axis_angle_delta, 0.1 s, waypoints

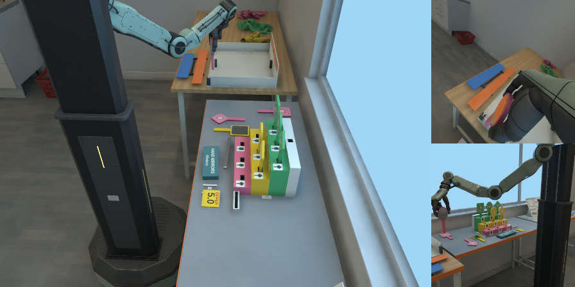R 631 -375 311, -7 14 -99, 97 25 -3, 49, tips 19 9 149, 19 100 149, 8 54 76, -13 52 67. Base. Camera -1079 -495 994, 78 5 -63, 6 -100 -1

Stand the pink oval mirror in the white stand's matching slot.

position: -5.5 -5.1 -0.7; rotation: -0.05 0.13 -0.99 17.8; gripper: 3.5; thumb: 0.1 1.4 0.0; index: 0.1 -1.2 -0.1; middle: 0.0 0.0 0.1; ring: 0.0 -0.1 0.0
base: 0.0 0.0 0.0
